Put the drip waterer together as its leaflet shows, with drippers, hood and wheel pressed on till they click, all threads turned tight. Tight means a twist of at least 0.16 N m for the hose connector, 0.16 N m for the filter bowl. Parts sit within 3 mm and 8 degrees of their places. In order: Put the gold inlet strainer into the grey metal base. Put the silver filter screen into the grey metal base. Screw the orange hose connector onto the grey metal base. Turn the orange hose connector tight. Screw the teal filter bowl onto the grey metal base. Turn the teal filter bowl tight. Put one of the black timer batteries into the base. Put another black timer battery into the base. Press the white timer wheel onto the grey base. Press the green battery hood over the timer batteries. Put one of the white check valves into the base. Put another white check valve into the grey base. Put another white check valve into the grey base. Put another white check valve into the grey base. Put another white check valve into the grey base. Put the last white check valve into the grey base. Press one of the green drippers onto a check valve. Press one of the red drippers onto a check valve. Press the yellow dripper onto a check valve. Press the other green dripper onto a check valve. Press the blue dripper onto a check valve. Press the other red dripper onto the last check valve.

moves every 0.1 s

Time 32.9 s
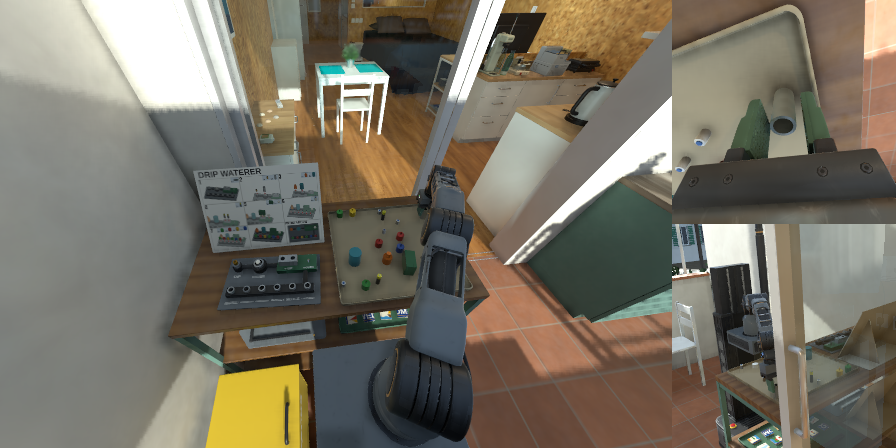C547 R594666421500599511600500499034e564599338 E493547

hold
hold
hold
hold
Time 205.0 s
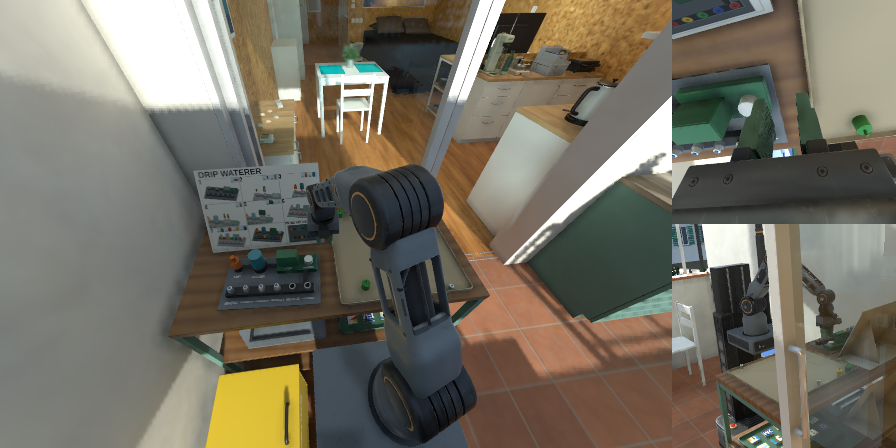C547 R493650374500600499600500508026e518551307 E493547

R551508548
R550508547501499500500
R550508548
R550508548501499499500
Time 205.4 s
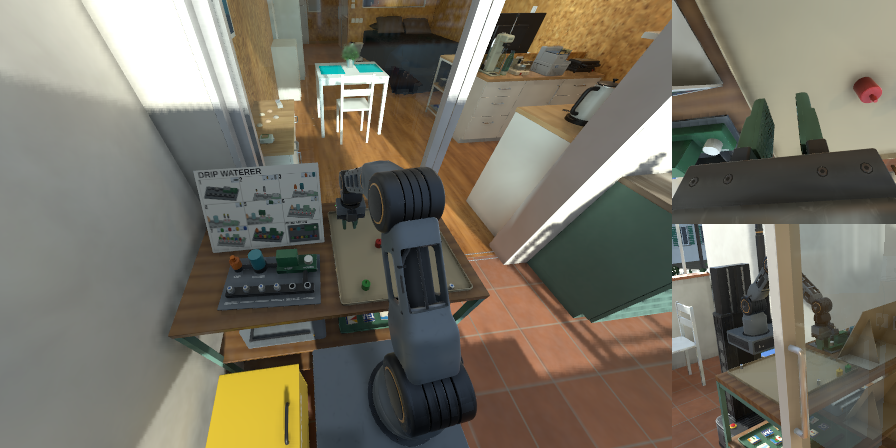C547 R513652391499600500600501508026e526559320 E493547

R550509548
R549509547
R549510547500499500500
R543510542
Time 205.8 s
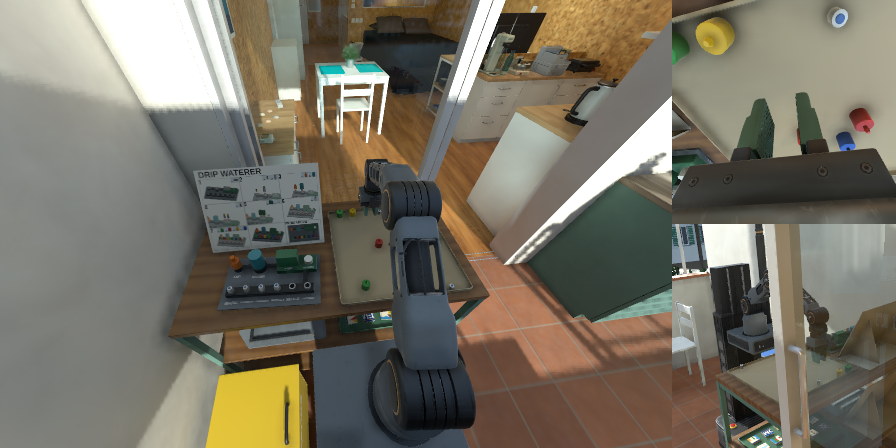C547 R534656411500600499600500510026e535574333 E493547

R536510535
R526510526
R519510519
R511508511
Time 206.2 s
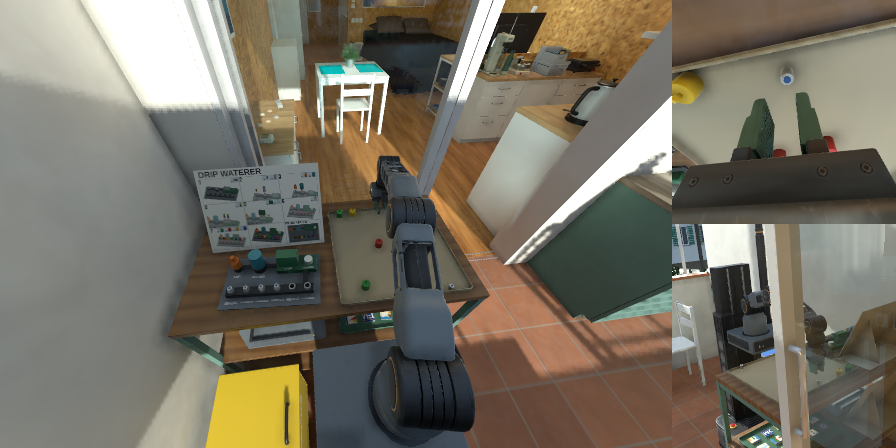C547 R548660424500600499599500510026e541591341 E493547

R506506505
R502503502
R500502501
hold
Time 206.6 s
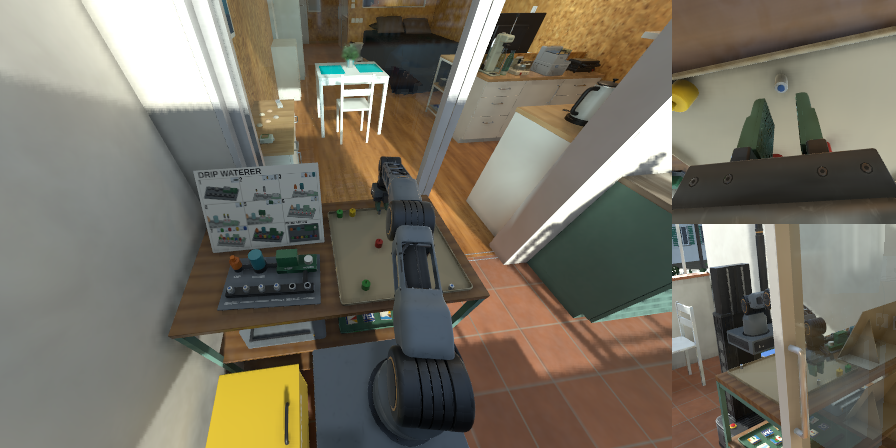C547 R549662425500600500599500510026e542594342 E493547

hold
hold
R499505500
R499511500
R500515500
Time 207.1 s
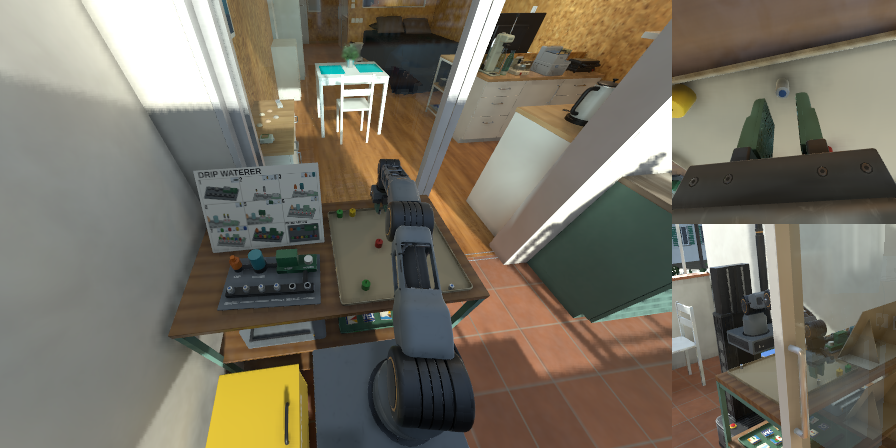C547 R548665425500600500599500510026e542595342 E493547

R500516500
R500513500
R500508501
R500503500
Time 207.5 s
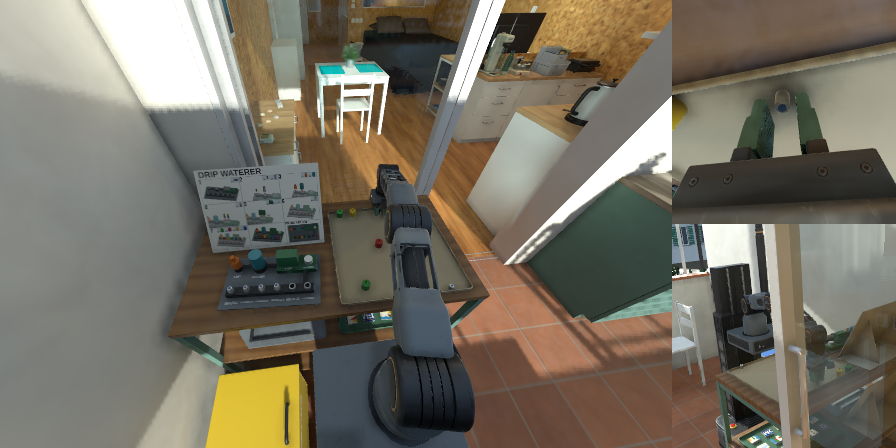C547 R548669425500600500599500510026e542598343 E493547

hold
R500500500
hold
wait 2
R500500500500499500474
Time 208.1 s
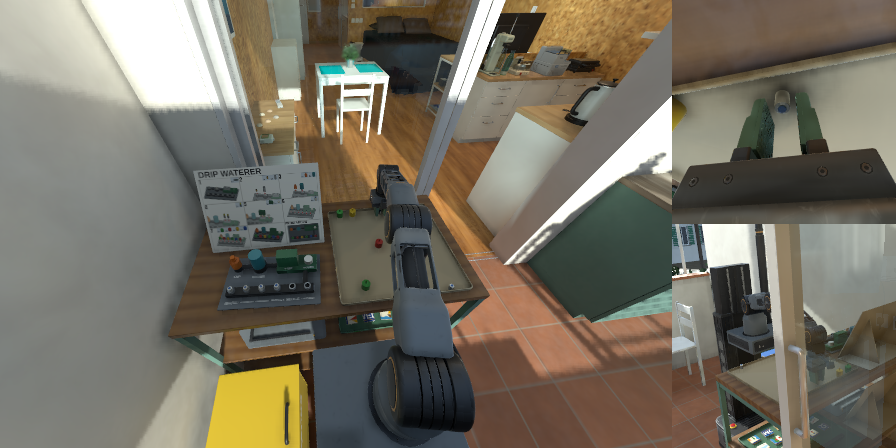C547 R548670425500600500599500510026e542599343 E493547

hold
hold
hold
hold
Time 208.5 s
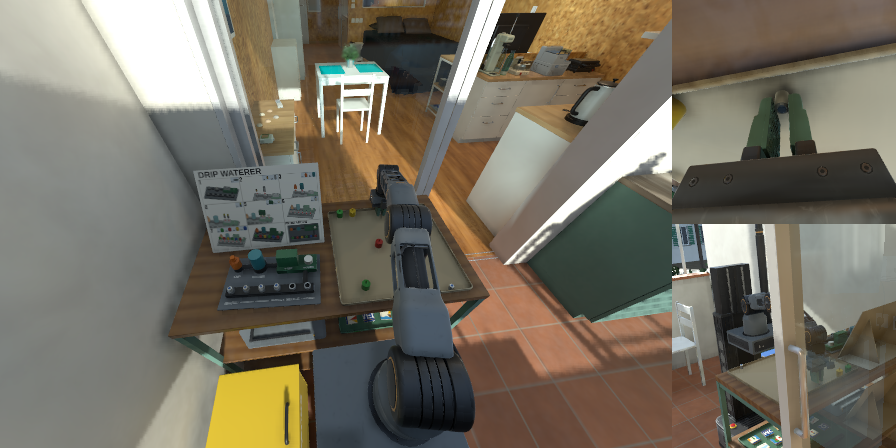C547 R548670425500600500599500511013e542599343 E493547

hold
R499496498
R496488495
R488483488
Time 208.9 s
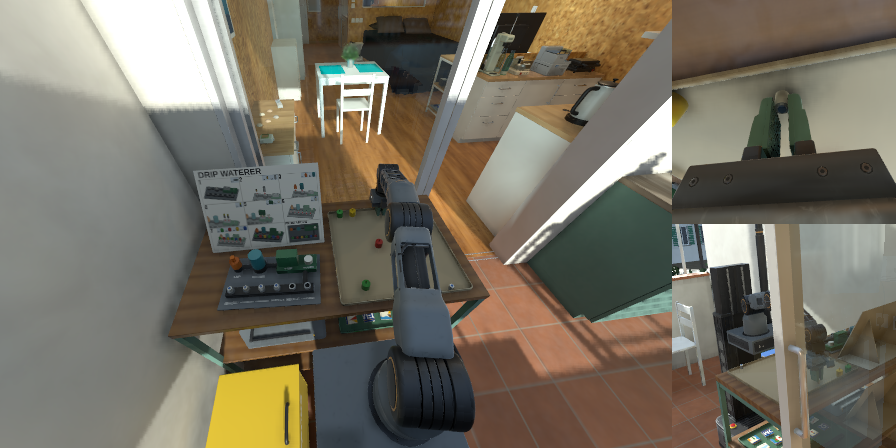C547 R547667424500600500599500511012e541595342 E493547

R478484476500501500500
R468487464
R462489457500501500500
R459491454
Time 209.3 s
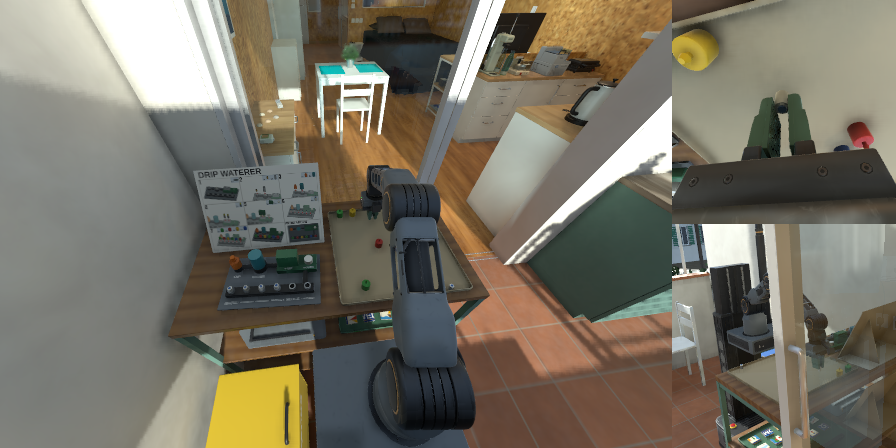C547 R535662410500600501600500510012e535574333 E493547

R458492454
R458493453
R458494453499501500500
R457494453
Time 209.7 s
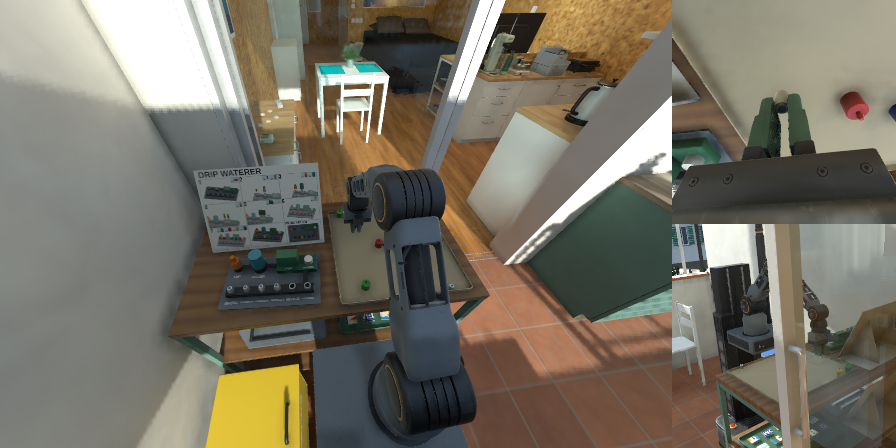C547 R519659393500600501600500509012e527560321 E493547

R457494454
R458495454500501501500
R458495453
R458494453
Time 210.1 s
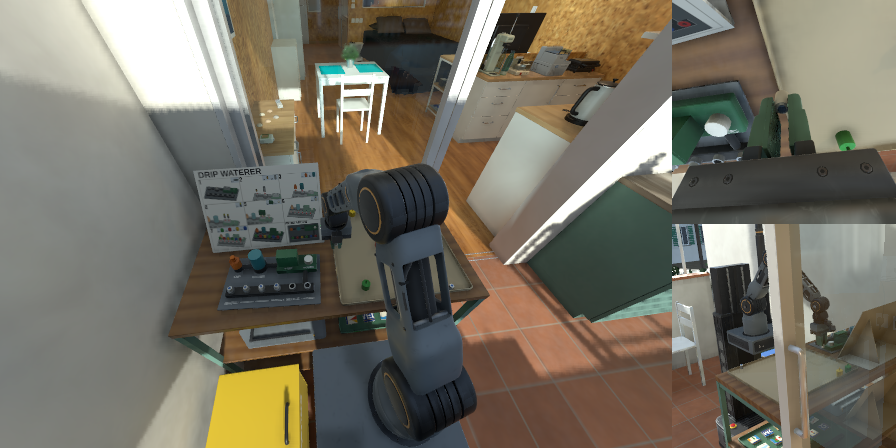C547 R500656372500600501600500507012e521551308 E493547

R458494454
R457496454499501500500
R457498454
R460500457
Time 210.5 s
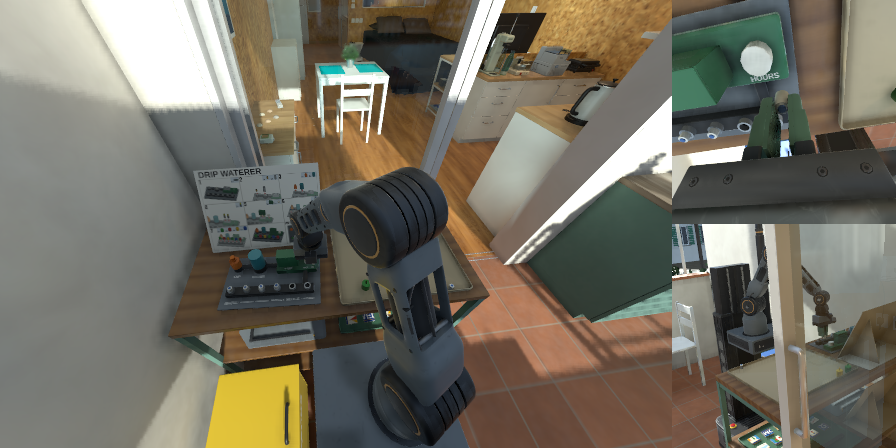C547 R479654350501600501600499506012e515547298 E493547

R466503463499501501500
R472506471
R480509479
R487509487
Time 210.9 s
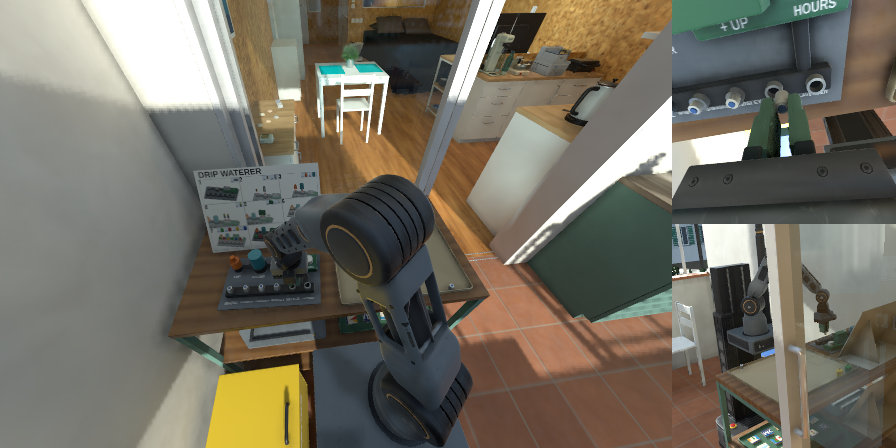C547 R468656337500600500600500506012e510547293 E493547

R493508494
R497505498
R499502500
hold
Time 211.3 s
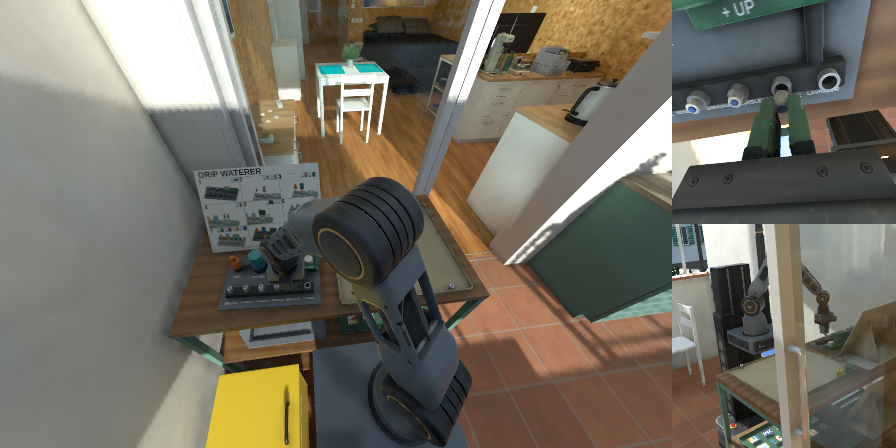C547 R466659335500600500600500506012e508547294 E493547

hold
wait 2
R500502500
R500504500
R500505500
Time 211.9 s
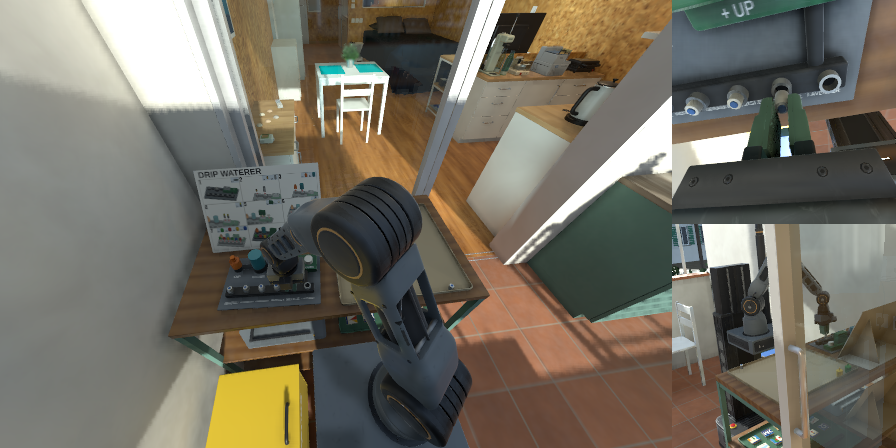C547 R466660335500600500600500506012e508548294 E493547

R500505500
R500506500
R500506500
R500506500
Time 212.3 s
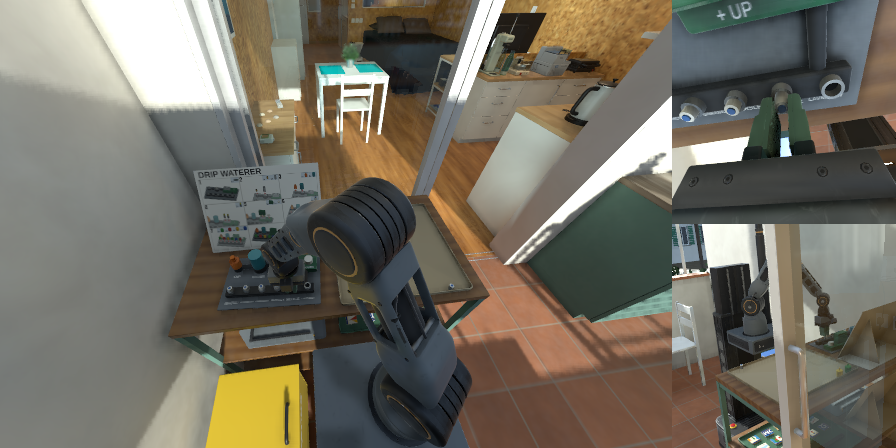C547 R466662335500600500600500506012e506549295 E493547

R500505500
R500505500
R500500500
hold
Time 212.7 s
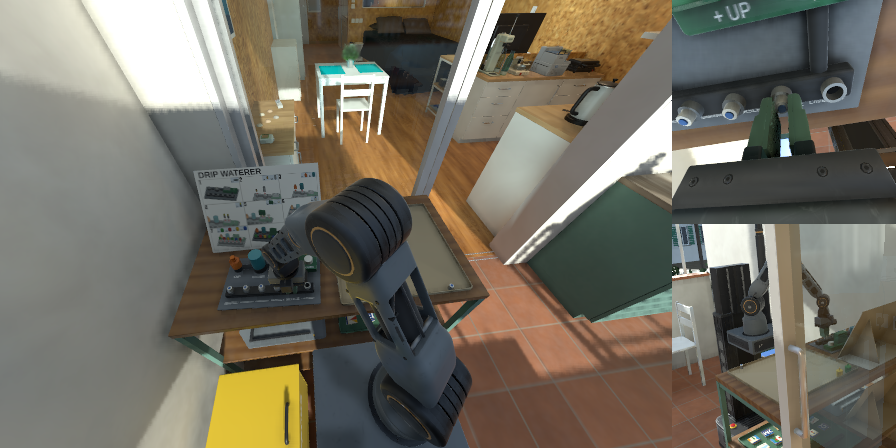C547 R466663335500600500600500506012e506549296 E493547

hold
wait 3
R500500500500500500514
hold
hold
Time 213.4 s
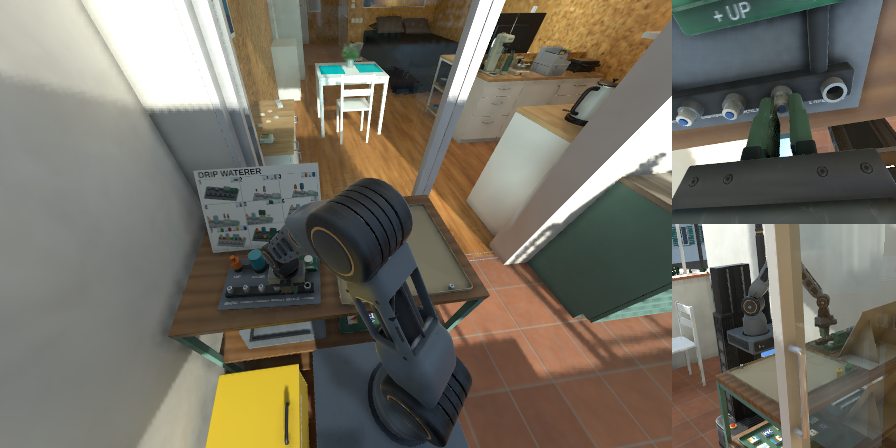C547 R466663335500600500600500506018e506549296 E493547

hold
hold
R503493500
R506484500
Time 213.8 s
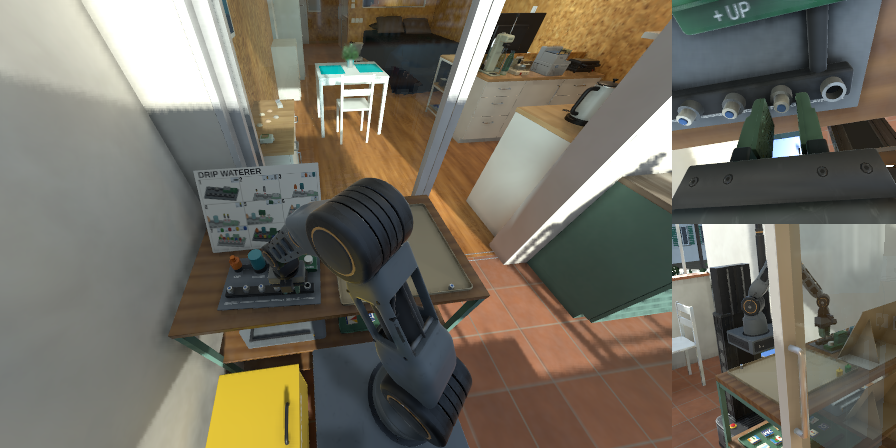C547 R466662335500600500600500506026e507549295 E493547

R520481501
R537483502
R552488502
R561492502
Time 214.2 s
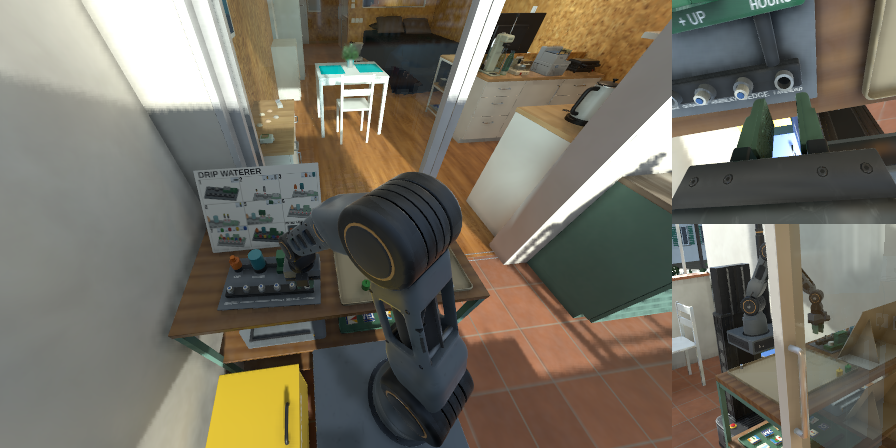C547 R480655335500600500600500506026e517543290 E493547

R565497502500501499500
R566500503
R567502503
R567502503
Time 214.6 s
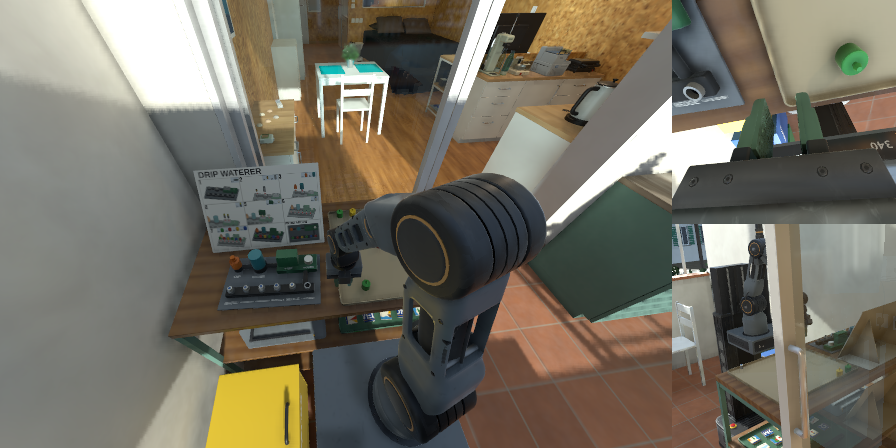C547 R509654336499600500600501505026e529539285 E493547

R567502502
R566503502500501499500
R567503503
R567503503
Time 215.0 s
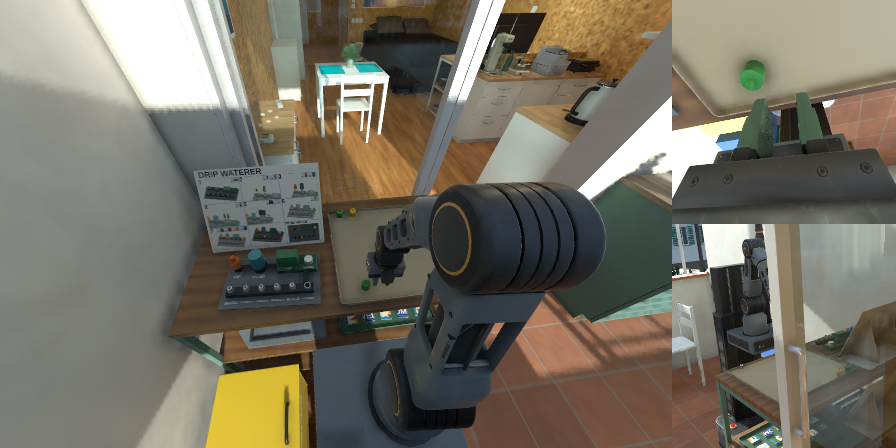C547 R537655337499600500600501504026e537539284 E493547

R567503503
R567503502
R568504503500501498500
R567504503
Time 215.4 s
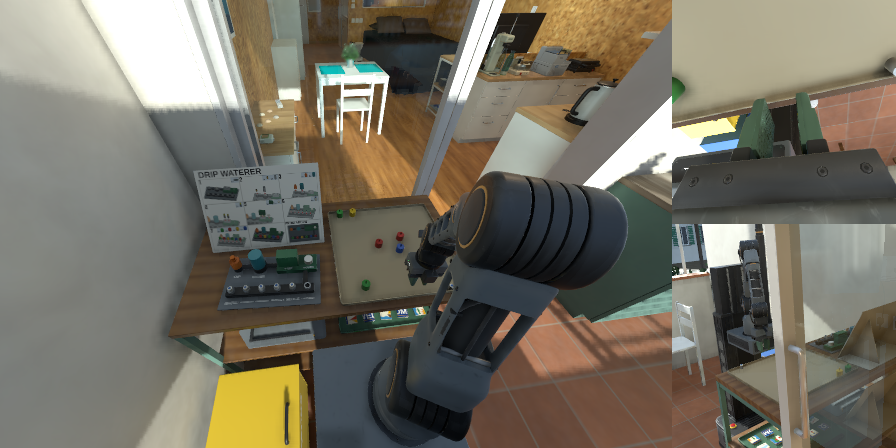C547 R562657337499600500600501503026e546540288 E493547

R561505502
R553505502
R541506502
R531507502
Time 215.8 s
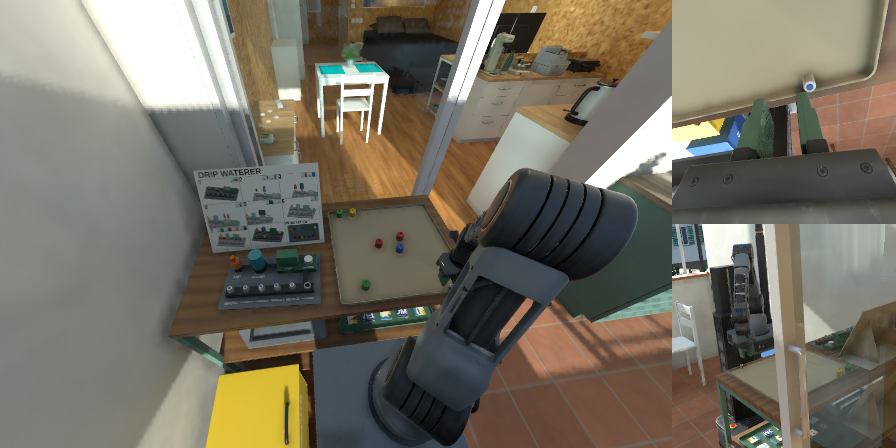C547 R587659338499600500600501503026e556544293 E493547

R520507501
R511505501
R504503500
R501501500
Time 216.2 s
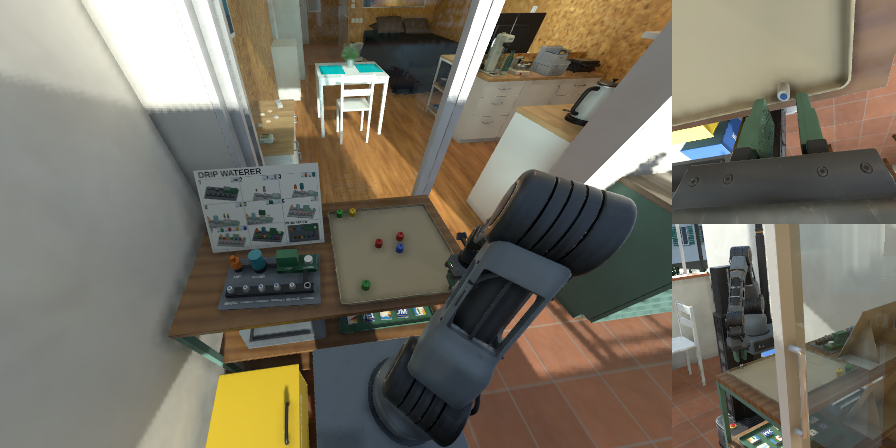C547 R594661338500600500600500503026e560546296 E493547

hold
hold
hold
R500505500
R500511500
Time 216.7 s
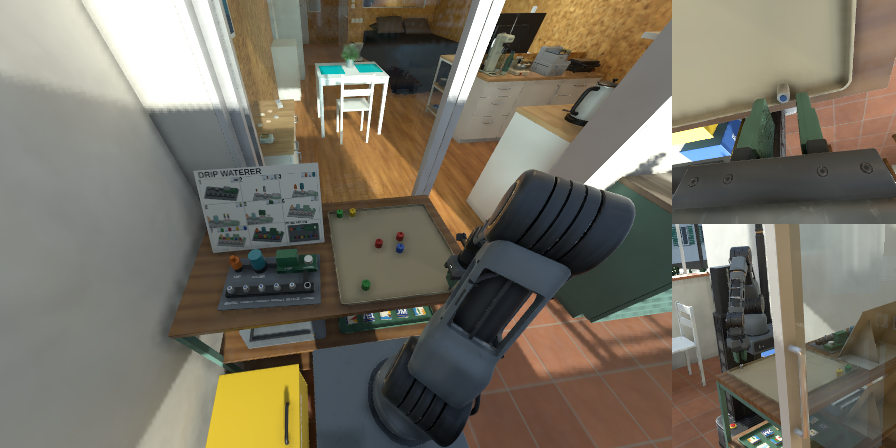C547 R594662338500600500600500503026e560546296 E493547

R500514501
R500514501
R500512500
R500508500
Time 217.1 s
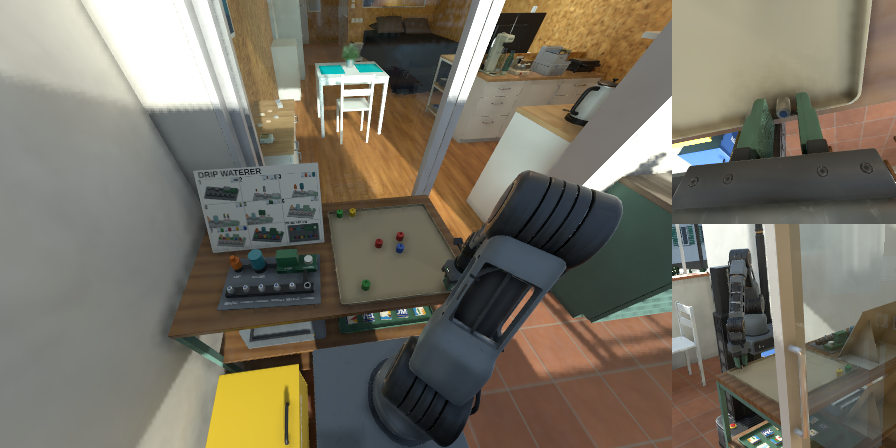C547 R594668338500600500600500503026e563549299 E493547

hold
hold
R500500500
hold
hold
R500500500500500500474
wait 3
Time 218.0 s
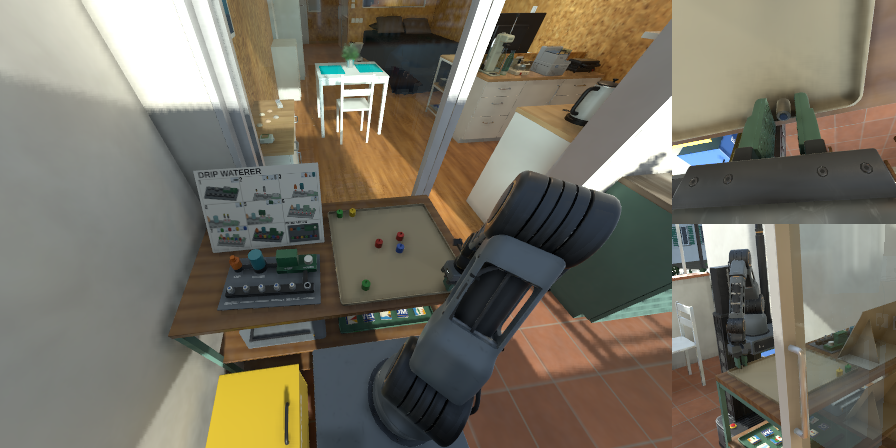C547 R594669338500600500600500503019e563549300 E493547

hold
hold
hold
hold
R499494500
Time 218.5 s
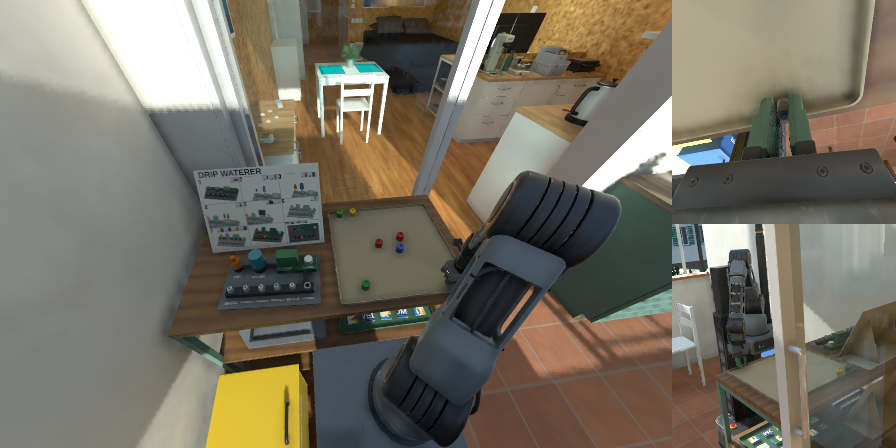C547 R594669338500600500600500503013e563549300 E493547

R498484500
R487479499
R468480499
R450483500
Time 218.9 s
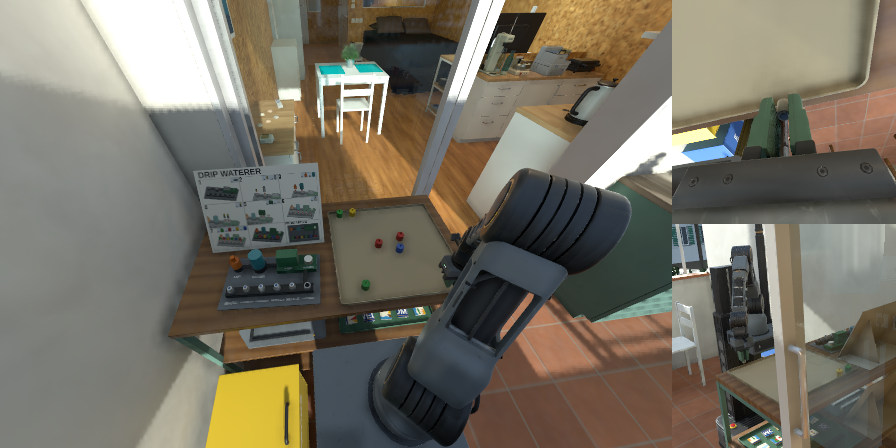C547 R590662338500600500600500503013e556545295 E493547

R438487500
R433491499
R432493499
R431494499500499502500
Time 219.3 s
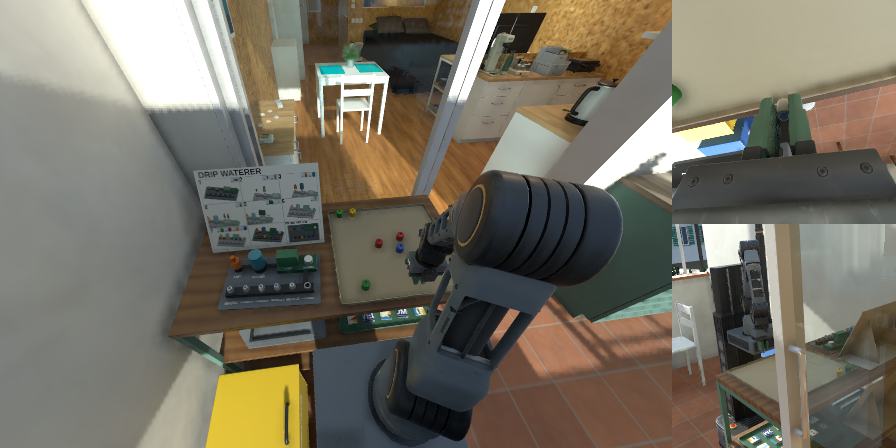C547 R560656339501600500600499503013e543540288 E493547

R431495499
R430496500
R430496500
R431495500500499501500
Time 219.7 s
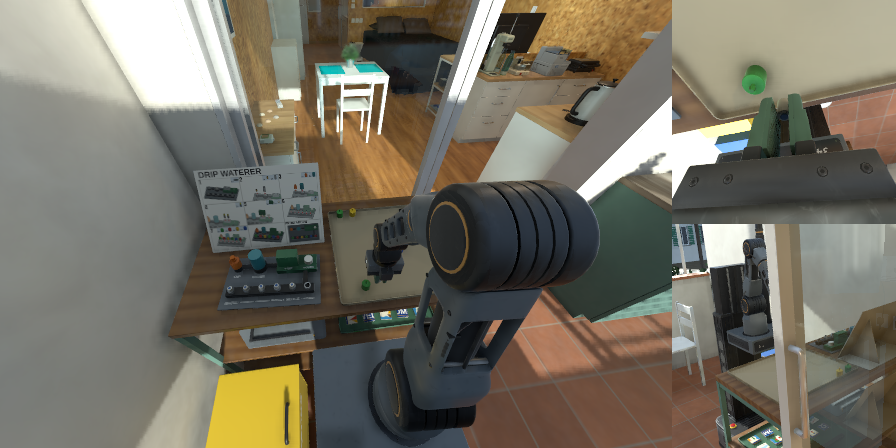C547 R533655338501600500600499504013e535539285 E493547

R431495499
R430496499
R430498500
R434500499
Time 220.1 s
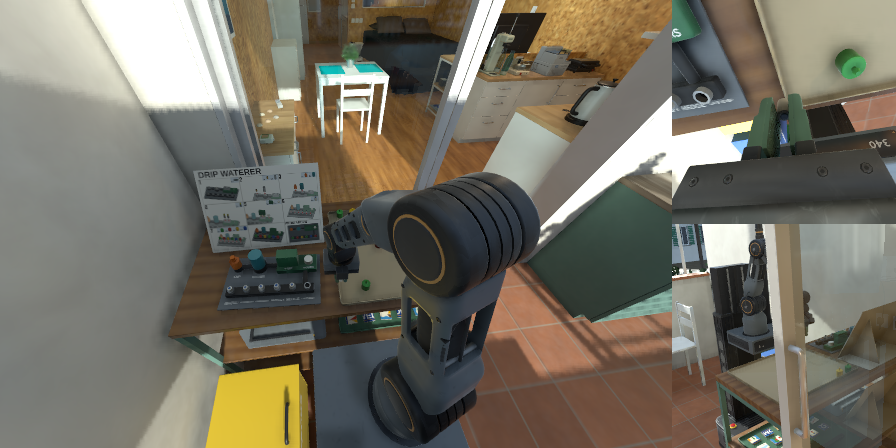C547 R500653339501600500600499504013e526540287 E493547

R443503499500499501500
R455507500
R467510500
R479511500
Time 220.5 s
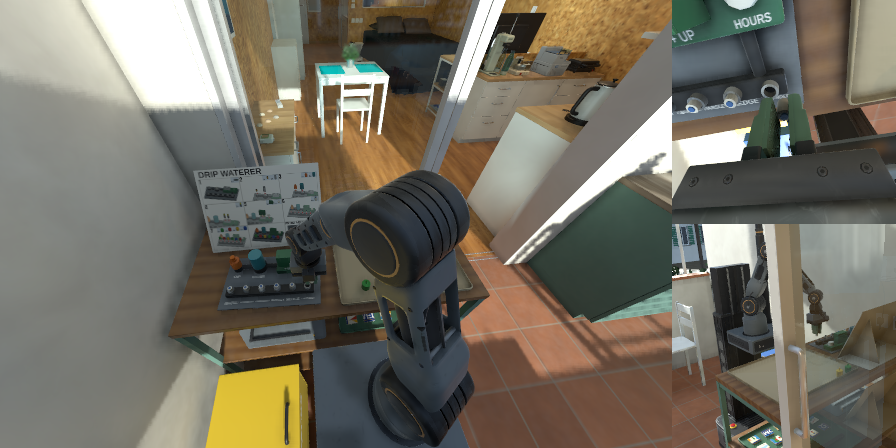C547 R481655338501600500600499505013e516544292 E493547

R490509501
R497506501
hold
R500501500
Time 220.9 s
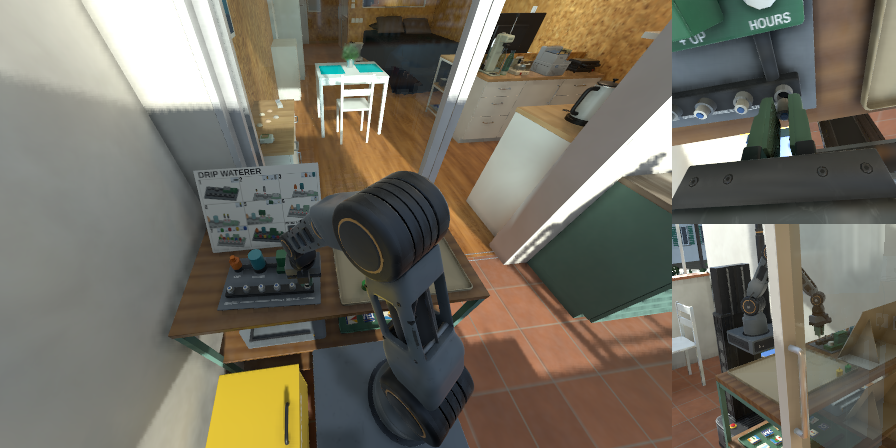C547 R477658338501600500600499505013e514545294 E493547

hold
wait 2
R500501500
R500503499500500501500
R500505499
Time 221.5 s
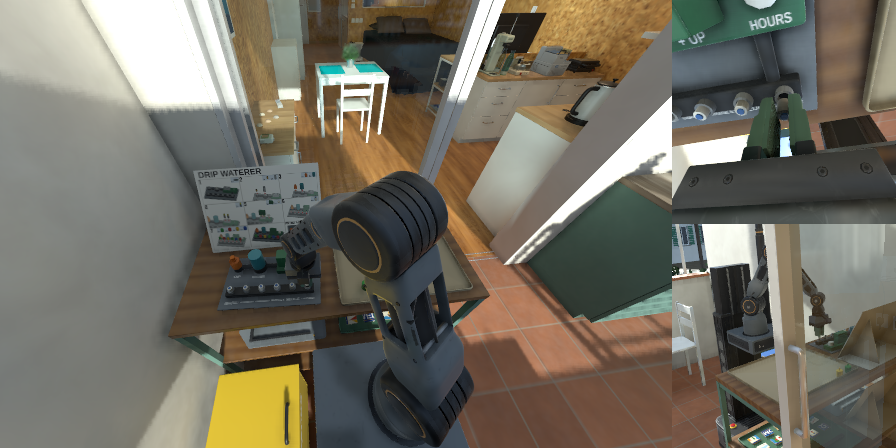C547 R477659338500600500600500505013e514546294 E493547

R500506499
R500506500
R500505500
R500505500
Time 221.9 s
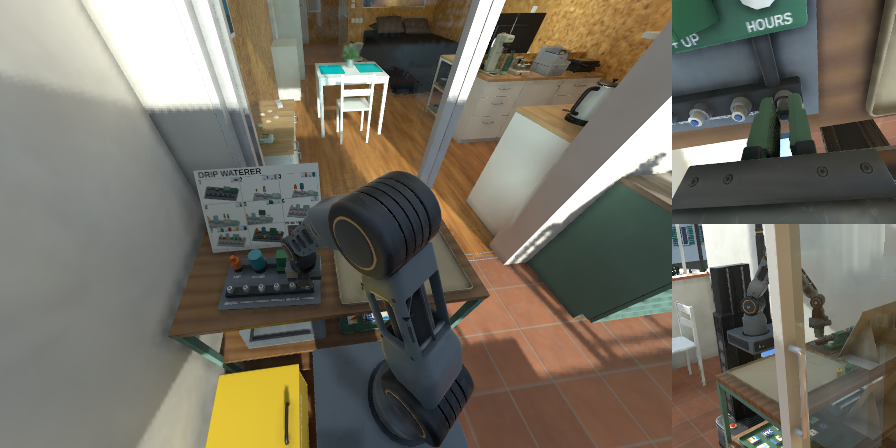C547 R477661338500600500600500505013e513546295 E493547

R500506500
R500506500
R500505500
R500500500
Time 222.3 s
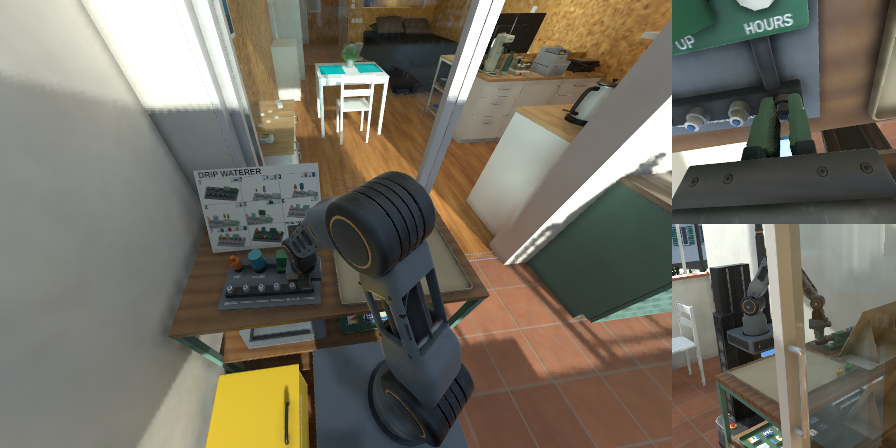C547 R477663338500600500600500505013e511547297 E493547

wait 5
R500500500500500500527
hold
hold
hold
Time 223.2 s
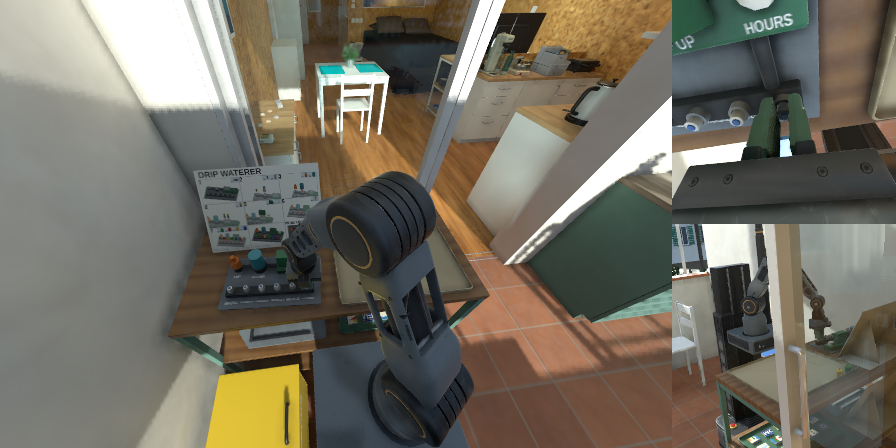C547 R477663338500600500600500505015e512547296 E493547

hold
hold
hold
hold
R501499500
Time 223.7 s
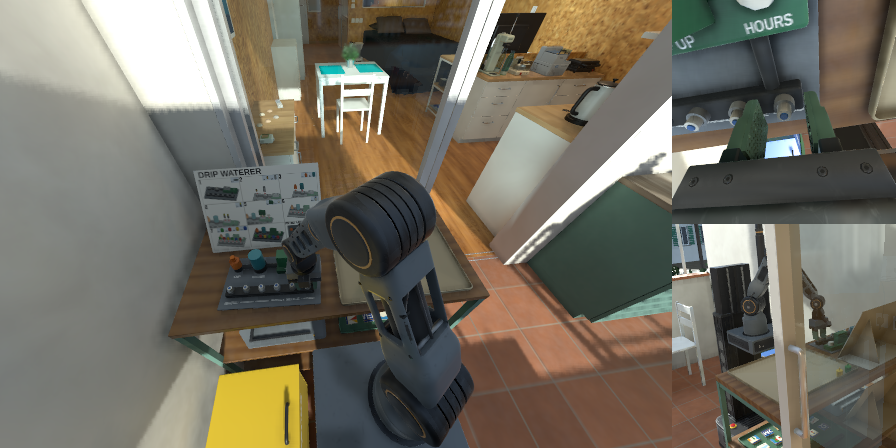C547 R477663338500600500600500505040e512547296 E493547

R502492500
R505483500500499500500
R516478501500498500500
R529477502500498500500
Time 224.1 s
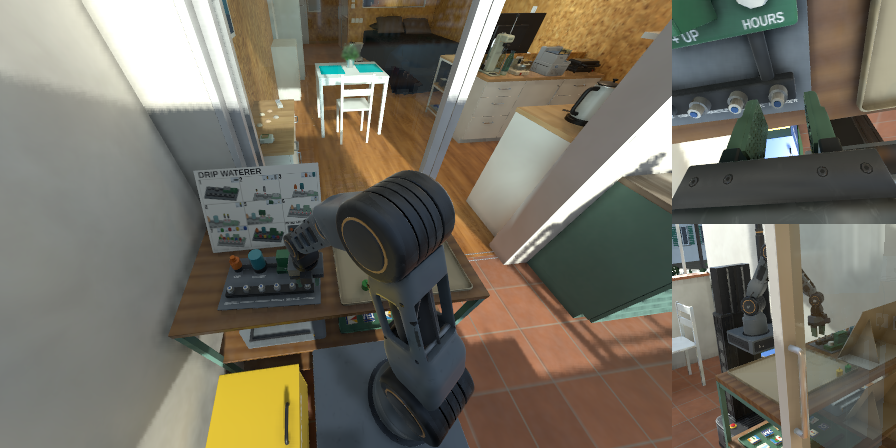C547 R479658338500600500600500506040e516544293 E493547

R544484502500497500500
R553493503500497499500
R557500504500497499500
R557503503500496499500
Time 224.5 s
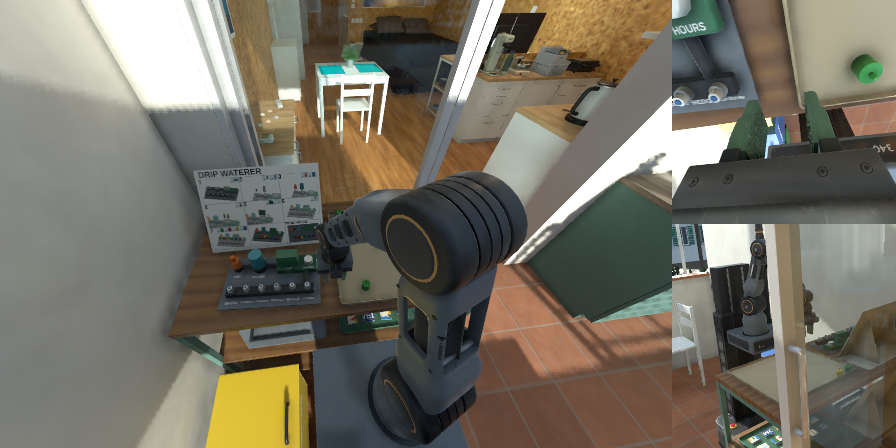C547 R502653339499600500599501511040e527540287 E493547

R551504502500497499500
R543505502500498499500
R534507502500498499500
R524508502
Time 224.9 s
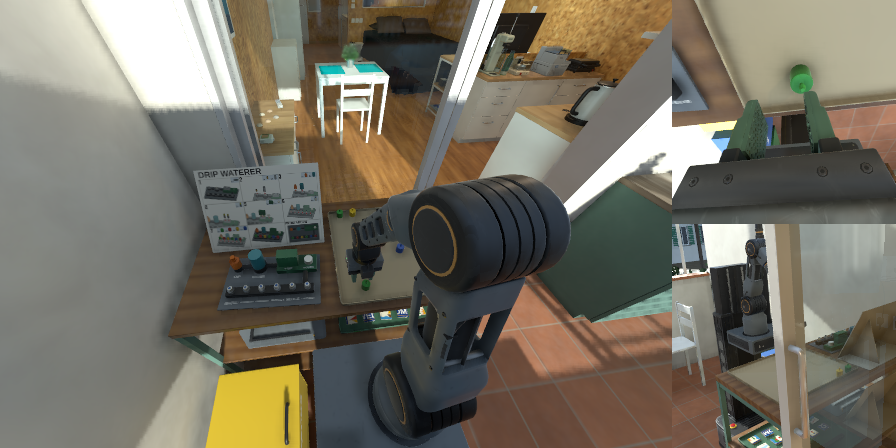C547 R521655340499600500599501515040e532539286 E493547

R514508501500499499500
R506506501
R502504500
hold
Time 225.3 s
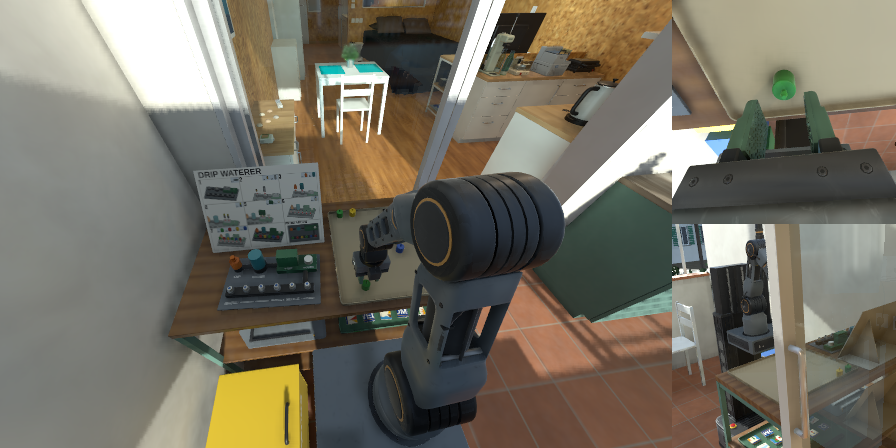C547 R525657340500600500599500516040e533540289 E493547

hold
hold
hold
R500505501
R500511501
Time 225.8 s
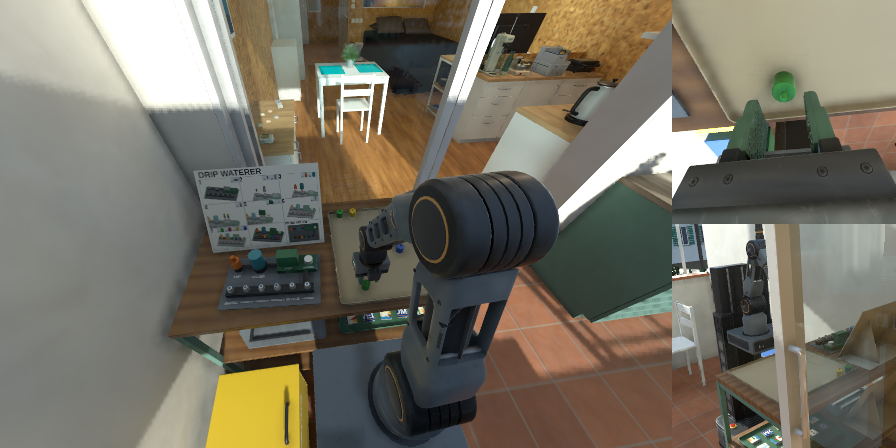C547 R525659340500600500599500516040e533540290 E493547

R500517501
R500521500
R500521500
R500518500
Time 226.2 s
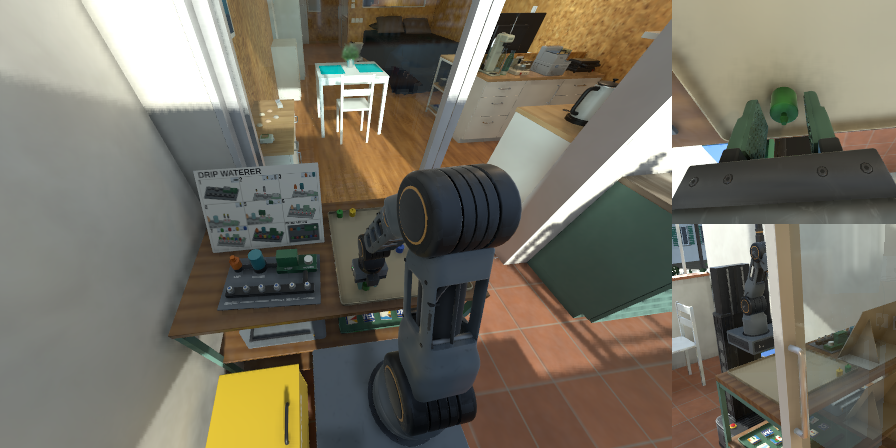C547 R525667340500600500599500516040e531543297 E493547

R500512500
R500507500
R500503500
hold
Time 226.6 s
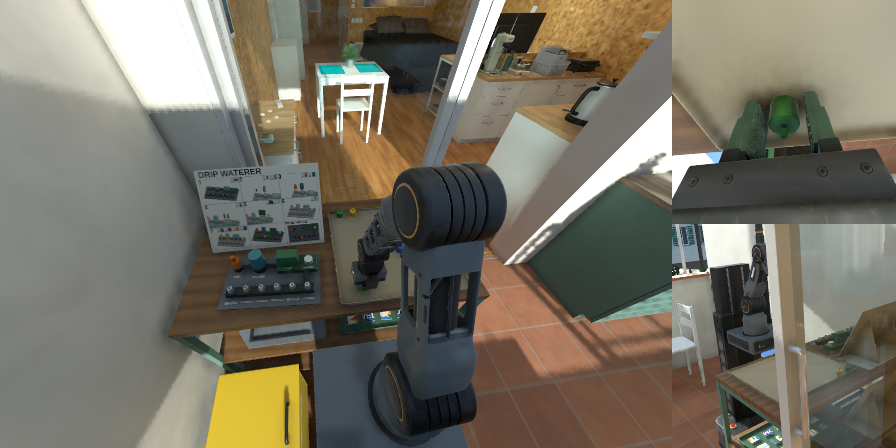C547 R525670340500600500599500516040e531545301 E493547

hold
hold
hold
R500500500500500500460
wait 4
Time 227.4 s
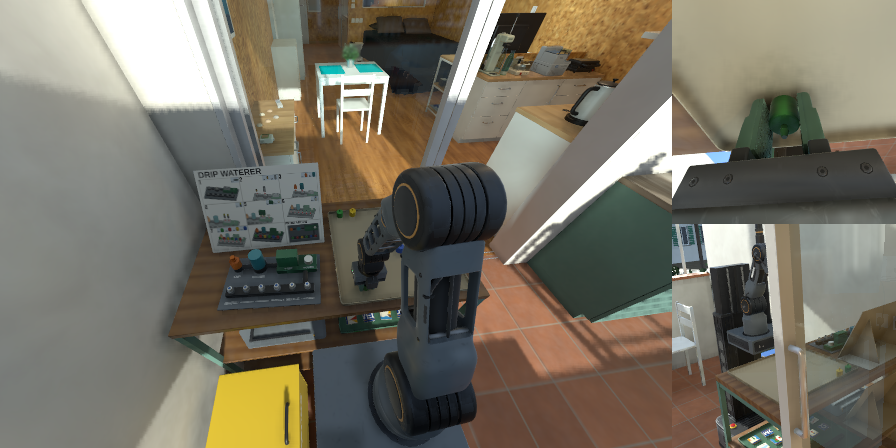C547 R525670340500600500599500516028e531545301 E493547

hold
R498495500
R495486499
R485480499
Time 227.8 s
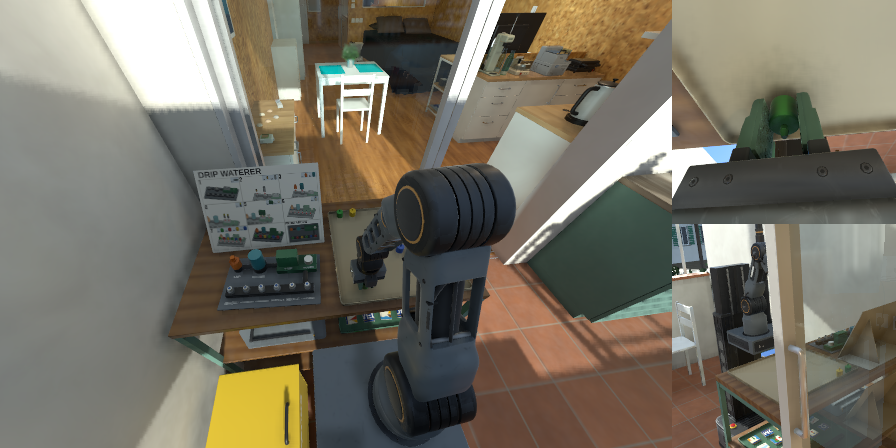C547 R524667340500600500599500516027e531544298 E493547

R469478498500501500500
R454480498499502501500
R444482496499502501500
R439486496
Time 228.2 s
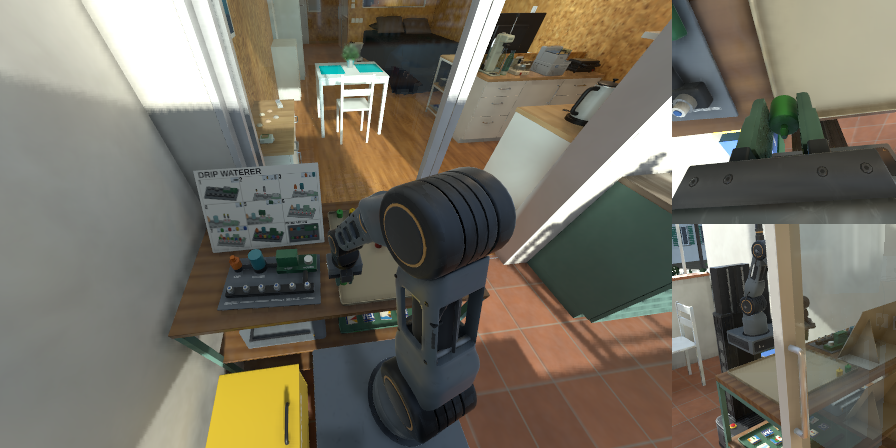C547 R502658339500600500599500514027e526542291 E493547

R436488496500502501500
R436490496
R436491496500502501500
R435491496
